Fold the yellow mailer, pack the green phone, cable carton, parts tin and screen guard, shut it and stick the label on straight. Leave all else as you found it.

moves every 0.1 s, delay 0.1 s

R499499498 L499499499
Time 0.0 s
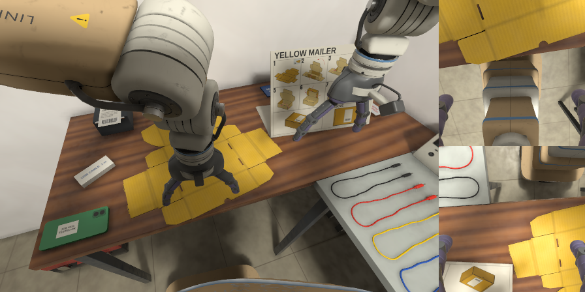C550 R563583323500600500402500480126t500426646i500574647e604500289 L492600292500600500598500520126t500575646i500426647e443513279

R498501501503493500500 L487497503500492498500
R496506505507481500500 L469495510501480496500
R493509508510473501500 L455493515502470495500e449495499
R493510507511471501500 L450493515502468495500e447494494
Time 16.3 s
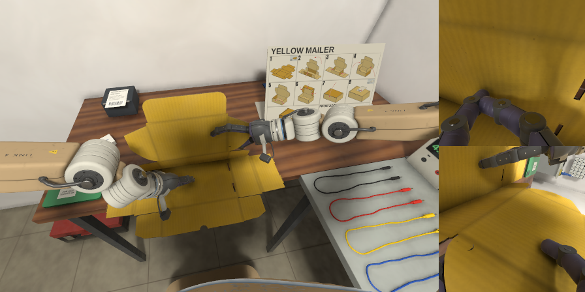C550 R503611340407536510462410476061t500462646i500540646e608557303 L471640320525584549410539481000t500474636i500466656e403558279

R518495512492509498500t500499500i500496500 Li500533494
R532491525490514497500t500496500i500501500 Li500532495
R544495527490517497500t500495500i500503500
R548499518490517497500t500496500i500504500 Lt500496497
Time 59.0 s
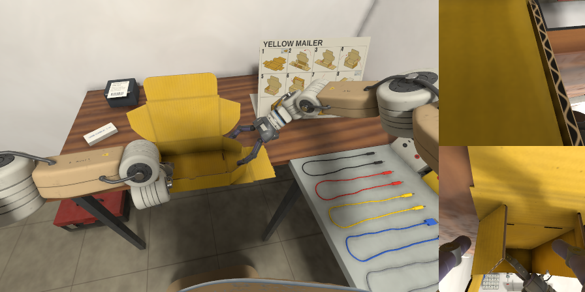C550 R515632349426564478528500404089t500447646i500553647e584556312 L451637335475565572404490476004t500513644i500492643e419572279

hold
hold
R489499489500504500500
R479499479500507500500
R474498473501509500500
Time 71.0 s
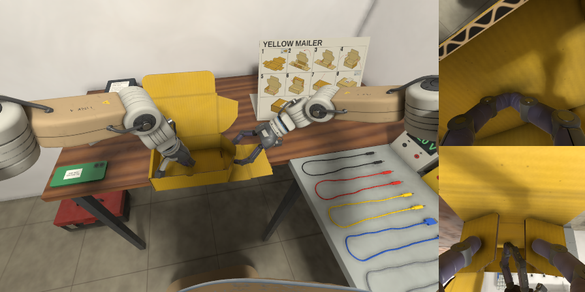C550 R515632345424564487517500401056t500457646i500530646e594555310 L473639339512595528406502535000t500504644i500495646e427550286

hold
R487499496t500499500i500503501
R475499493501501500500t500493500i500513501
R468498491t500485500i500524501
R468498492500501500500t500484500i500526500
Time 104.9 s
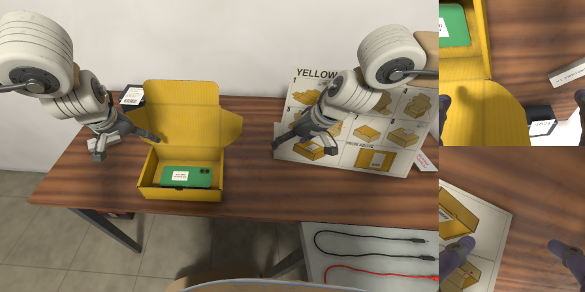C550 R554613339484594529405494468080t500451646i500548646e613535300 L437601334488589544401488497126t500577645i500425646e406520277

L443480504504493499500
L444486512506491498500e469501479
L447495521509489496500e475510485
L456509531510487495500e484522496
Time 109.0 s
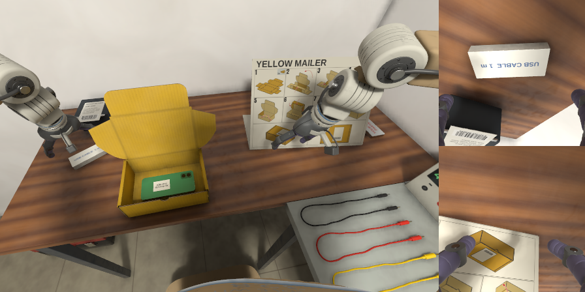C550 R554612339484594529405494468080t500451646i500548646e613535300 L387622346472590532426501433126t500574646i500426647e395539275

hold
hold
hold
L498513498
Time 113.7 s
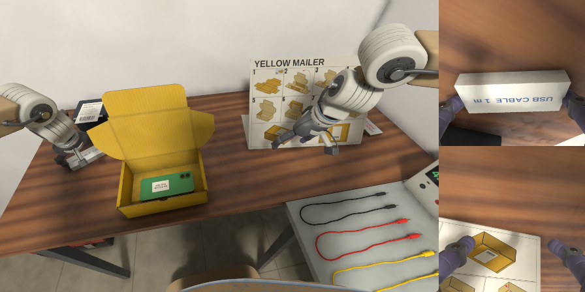C550 R554612339484594529405494468080t500451646i500548646e613535300 L386637346472591532427501432103t500561646i500442647e396549276

L500477499
L501472498500501500500
L500473498500502499500
L500480498500502499500
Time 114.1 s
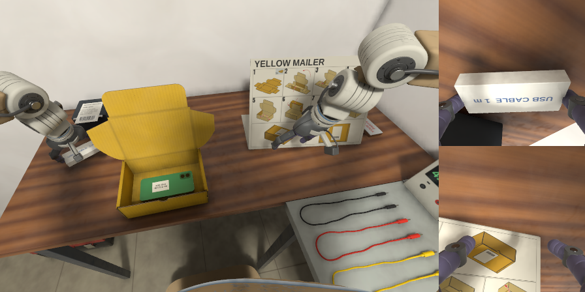C550 R554612339484594529405494468080t500451646i500548646e613535300 L386629346472591532426501432103t500561646i500442647e394545275

L500488498
hold
hold
hold
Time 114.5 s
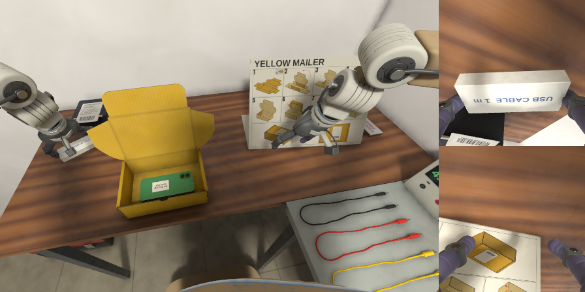C550 R554612339484594529405494468080t500451646i500548646e613535300 L386624346473591532425502434103t500561646i500442647e393542274

B500499504
B499494518
B498488536
B498483552
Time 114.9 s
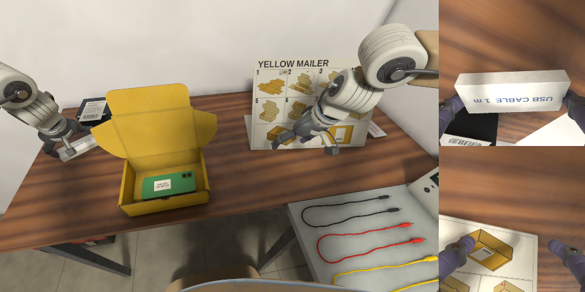C550 R554612339484594529405494468080t500451646i500548646e614535299 L386624346474591532425502434103t500561646i500442647e394542275

B498481560
L500498499 B498480562
B498482553
B498487540
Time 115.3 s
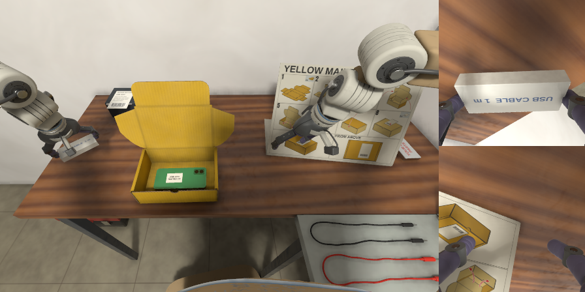C550 R554612339484594529405494468080t500451646i500548646e614535298 L386624346473591532425502434103t500561646i500442647e393542276

B499493521
hold
hold
hold
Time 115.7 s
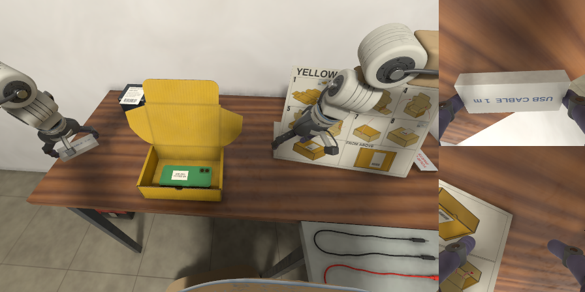C550 R554612339484594529405494468080t500451646i500548646e613535300 L386624346473591532425502434103t500561646i500442647e393542274

hold
L518486491497512502500
L536475484495523503500
L547472478494526503500
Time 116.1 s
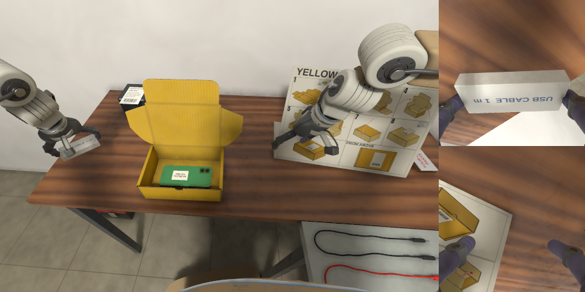C550 R554612339484594529405494468080t500451646i500548646e613535300 L391621344476591533418499442103t500561646i500442647e393540273

L551477475493523502500
L554480475493519501500e512481505
L555484476494516500500e520475508
L557487477495513500500e526472509
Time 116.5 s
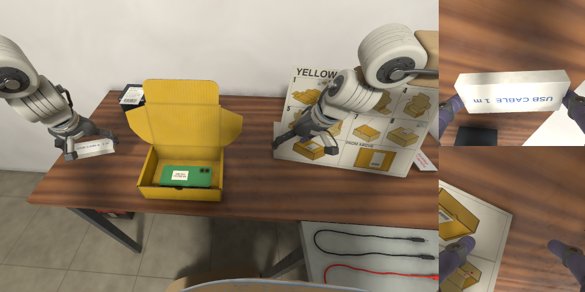C550 R554613339484594529405494468080t500451646i500548646e613535300 L412612335483593532405493470103t500561646i500442647e392532272

L559489478496511500500e529480511
L560491481498509499500e532486512
L560494485500508498500e534487511
L560497488502508497500e536492511
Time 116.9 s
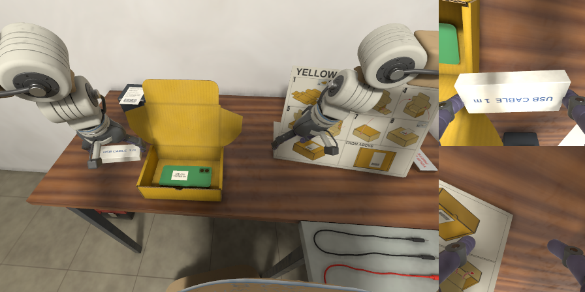C550 R554612339484594529405494468080t500451646i500548646e613535300 L436609328488594531401493485103t500561646i500442647e403523276

L561499491503509497500e536498511
L561501495504509496500
L558503498505509496500
L549503500506508496500
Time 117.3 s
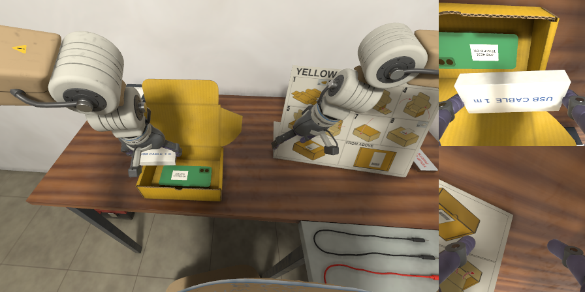C550 R554612339484594529405494468080t500451646i500548646e613535300 L462609326496593536400497496103t500561646i500442647e418521281

L536502500506506496500
L519501500
L506500499501502499500
hold
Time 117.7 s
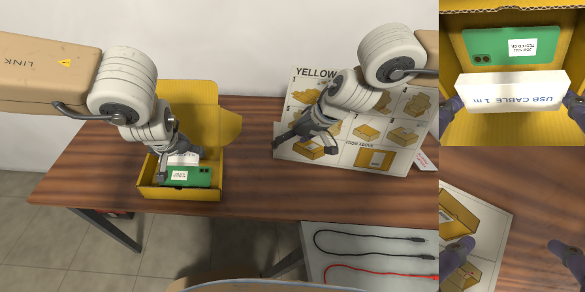C550 R553612339484594529405494468080t500451646i500548646e612535300 L475610327502591542400501503103t500561646i500442647e427524283

hold
hold
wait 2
L498499498
hold
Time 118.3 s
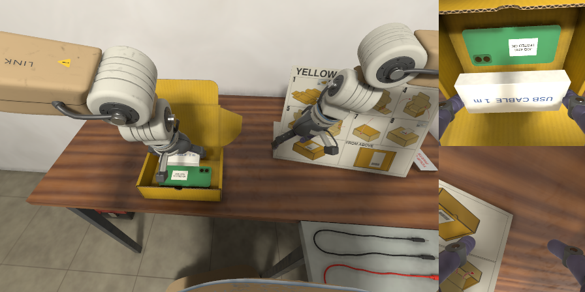C550 R553612339484594529405494468080t500451646i500548646e612535300 L475610327502591542400501504103t500561646i500442647e427524283

L498498498
hold
hold
L499511499
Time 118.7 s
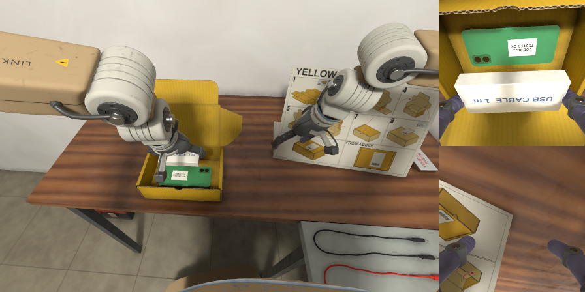C550 R553612339484594529405494468080t500451646i500548646e612535300 L475610326502591542400501504103t500561646i500442647e427524283

L500522499
L500528499e506519505
L499527498e504518504
L500527498e502519503
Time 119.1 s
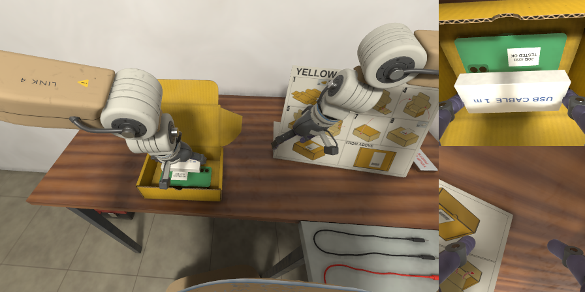C550 R553612339484594529405494468080t500451646i500548646e612535300 L475620327502591542400501504103t500561646i500442647e428529284

L500526498e504519503
L499522498
L499517499
L499514498
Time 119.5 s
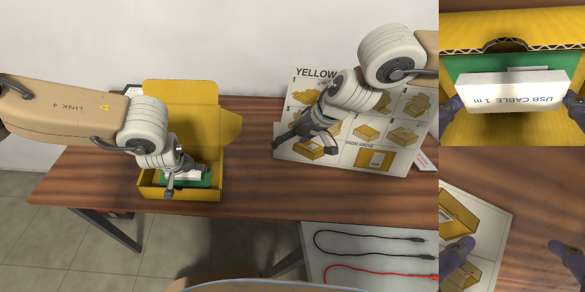C550 R553613339484594529405494468080t500451646i500548646e612535300 L475630326502591542400500504103t500561646i500442647e429536286

L499510499
L499505498
Lt500485501i500523501
Lt500495501i500508501
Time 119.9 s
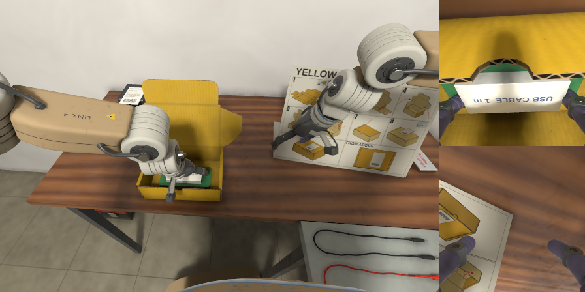C550 R553613339484594529405494468080t500451646i500548646e612535300 L475634326502591542400501504103t500561646i500442647e430540286

Lt500501500i500499500
Lt500503500i500497500
Lt500503500i500496500
hold
hold
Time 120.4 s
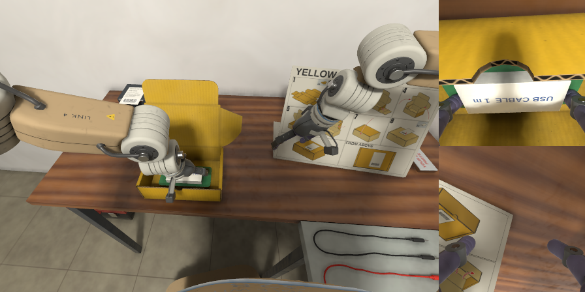C550 R553613339484594529405494468080t500451646i500548646e612535300 L475634326502591542400501504110t500565646i500438647e429540286

hold
Lt500499500
hold
Li500499500
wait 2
R523502492496503500500 L499487499t500503500i500496500
R547505486492506500500 L499475499i500497500
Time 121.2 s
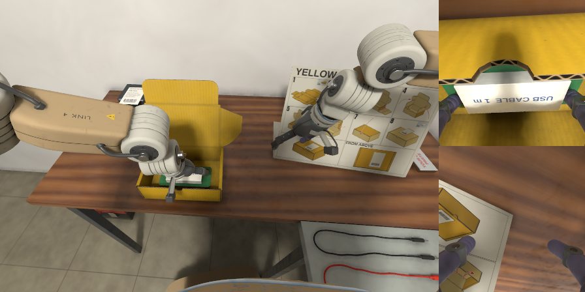C550 R554613339484594529405494468080t500451646i500548646e612535300 L475634326502591542400501504112t500565646i500436647e430540286

R559509482489509503500 L500468499
R558511482487513505500 L500468498
R557513483487516507500 L499469499
R557513483488519509500 L494470499t500493500i500506500
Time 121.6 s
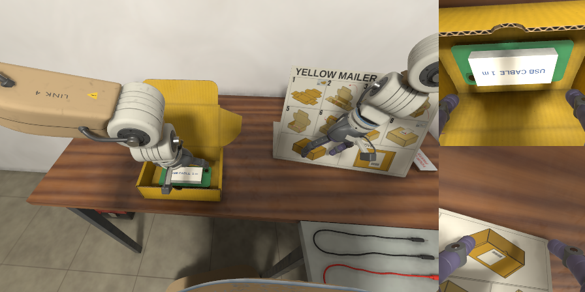C550 R578617333483597515402485485080t500451646i500548646e626539288 L474621326502591542400501504118t500568646i500433647e428533285

R558512484491520510500 L477473498499501501500t500486500i500512500e481478493
R559511485493521510500 L458477496497501501500i500512500
R560509486495521509500 L446479493496502501500i500512500
R559507488498520508500 L444481491496502501500t500496500i500505500
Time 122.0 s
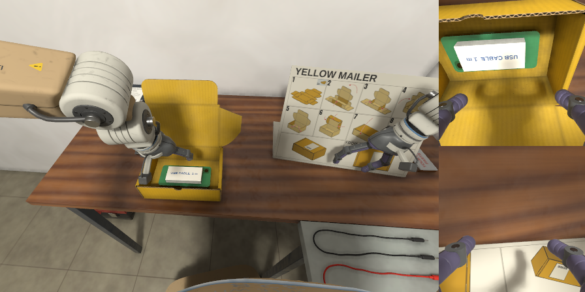C550 R602623327471595509406470516080t500451646i500548646e636543272 L463611326502592540400500505094t500555646i500444647e419524282

R560505489501518506500 L445483489496501501500t500497500i500505500
R562504490503517504500 L446484486496501500500t500495500i500504500
R561502491505515501500 L446485484497501500500t500503500i500506500e456490470
R560500493507512498500 L446486483497500500500t500496501i500516500
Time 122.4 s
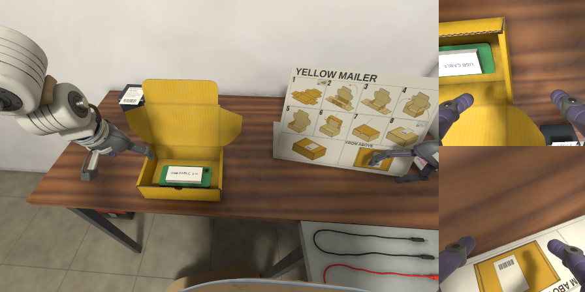C550 R627625323466592519416462538080t500451646i500548646e641545260 L441604321503593536400500508084t500550646i500450647e398520273

R561499494508510495500 L445485482497499500500t500501500i500503500
R560498497510507493500 L447486482498498499500t500489500i500511500
R560499500511504490500 L455488484499497499500t500498499i500493500
R559499504511500487500 L467491488
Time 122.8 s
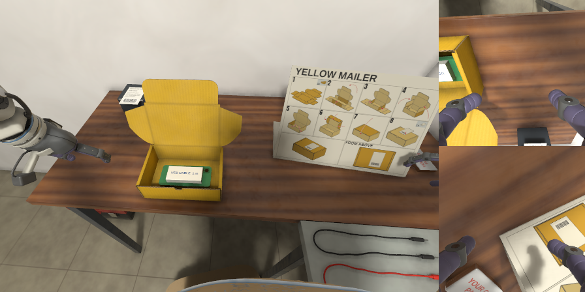C550 R653625322475591534419461543080t500451646i500548646e642545254 L420599314504594533400502506070t500546647i500460647e381518258

R555501515512494482500 L482494494
R546503526512488478500 Lt500502500
R530505538511483476500
R513506545509481477500
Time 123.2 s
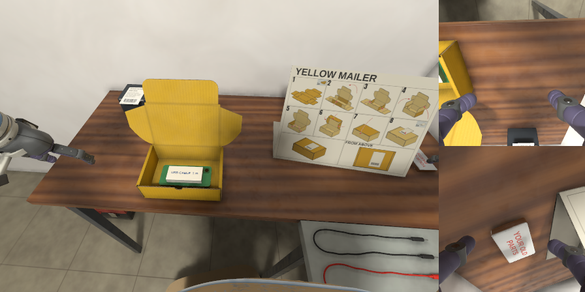C550 R675627330492588547407477528080t500451646i500548646e641546259 L414597312503594533400502505079t500548646i500453647e375519251

R499505544508482481500
R492503536506486486500 L499499498
R492501520503492492500
hold
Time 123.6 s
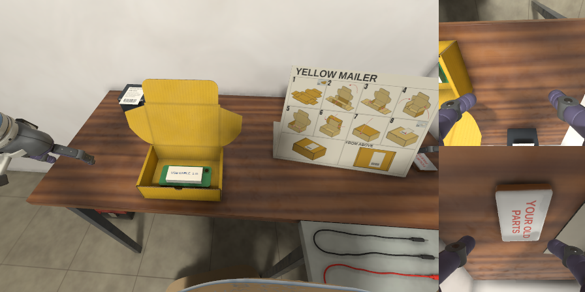C550 R676629346501584554400498504080t500451646i500548646e638548268 L414597312503594533400501505080t500549646i500452647e376518251

hold
hold
R498498500
hold
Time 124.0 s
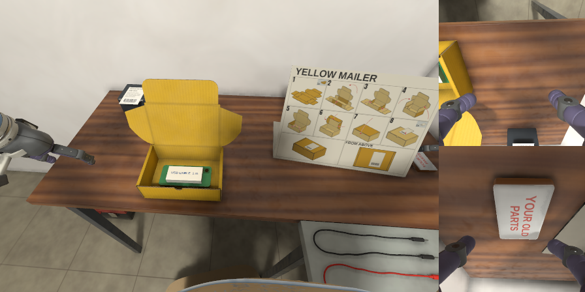C550 R675629347501584554400499504080t500451646i500548646e638549269 L414597312503594533400501505080t500549646i500452647e376518251

R497501499501499500500
R494507498501496500500
R493511497500496500500 L499499498
R495512498
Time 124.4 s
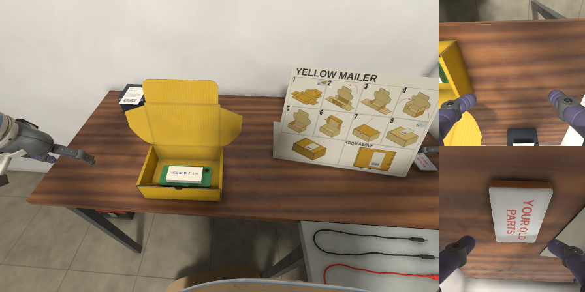C550 R674632347499584555400499500080t500451646i500548646e638549269 L414597312503594533400501505080t500549646i500452647e376518251

R497511499
R498510499
R499507498
hold
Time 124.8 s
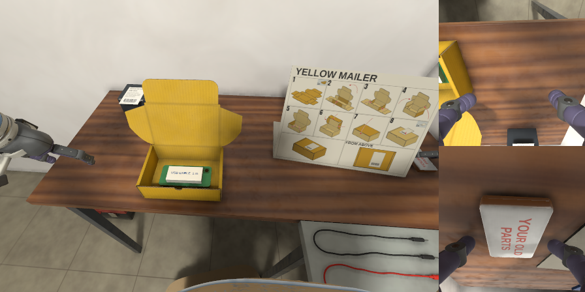C550 R673637347499584554400499499080t500451646i500548646e637552270 L414597312503594533400501505080t500549646i500452647e376518251

R499499499
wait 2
Rt500506500i500495500
hold
Ri500495500
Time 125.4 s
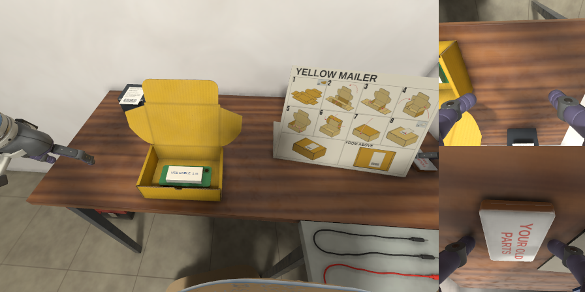C550 R673638347499584554400499500078t500452646i500547646e637553271 L414597312503594533400501505080t500549646i500452647e376518251

Rt500504500i500495500
Rt500504500i500495500
Rt500504500i500495500
Rt500505500i500495500
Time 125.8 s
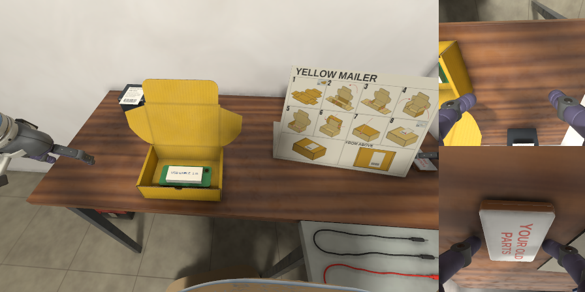C550 R673638347499584554400499500065t500459646i500541646e637553271 L414597312503594533400501505080t500549646i500452647e375518251

Rt500505500i500495500
Rt500505500i500495500
Rt500505500i500495500
Rt500503499i500494499
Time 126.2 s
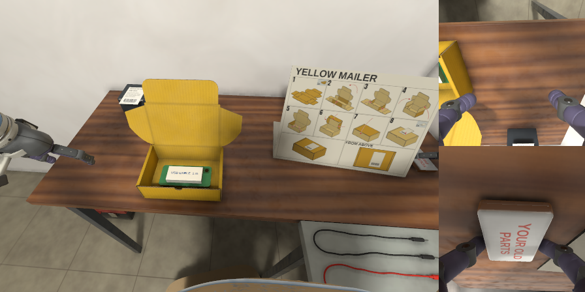C550 R673638347499584554400499500055t500465646i500536647e637553271 L414597312503594533400501505080t500549646i500452647e375518251

Rt500510498i500484497
Rt500517496i500475494
Rt500518496i500473493
Rt500520495i500473492
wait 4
R498497500
hold
R498497499
hold
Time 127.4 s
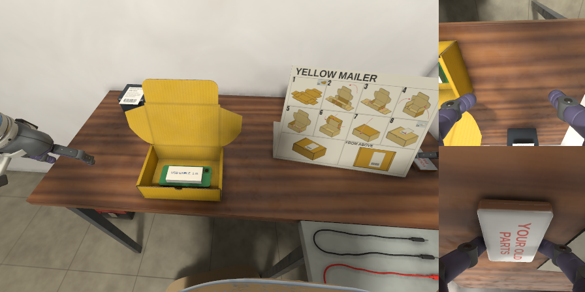C550 R673638347499584554400499500052t500466646i500534646e637553271 L414597312503594533400501505080t500549646i500452647e375518251

hold
R499491499
R501483500501500500500
R510467506507500498500
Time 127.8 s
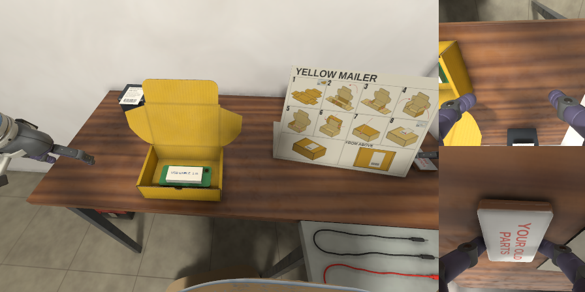C550 R673637347499584554400499500052t500466646i500534646e637552270 L414597312503594533400501505080t500549646i500452647e375518251

R520452513513500497500
R524442517517500496500
R521440518518500497500
R515440518518500497500
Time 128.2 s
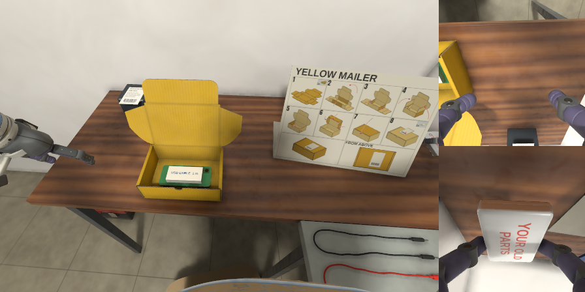C550 R680620352502575567400503500052t500466646i500534646e639548266 L414597312503594533400501505080t500549646i500452647e375518251

R508438520518499498500
R500438522518497499500
R493439523518496500500
R485442524517495501500
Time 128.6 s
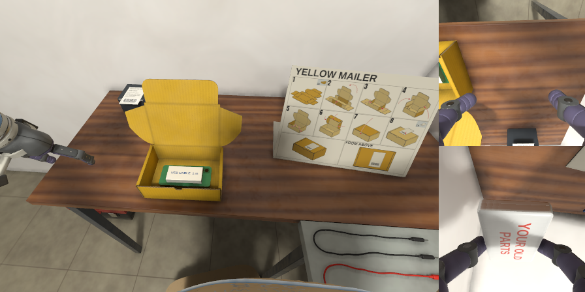C550 R684595362502556583400505499052t500466646i500534646e640545264 L414597312503594533400501505080t500549646i500452647e375518251

R478444526516493501500
R470447527515492502500
R465451526513491502500
R461453524512490503500
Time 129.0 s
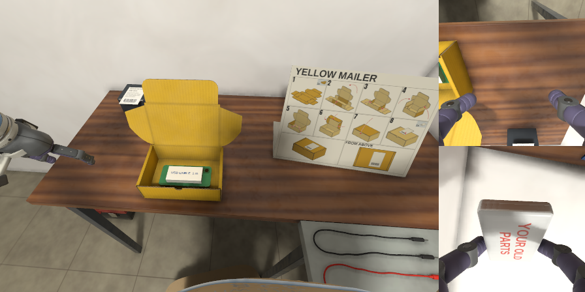C550 R676572373493536593400504491052t500466646i500534646e640543265 L414597312503594533400501505080t500549646i500452647e375518251

R457454524511489503500
R455458522509490502500
R452459520508489502500
R449460518508489502500
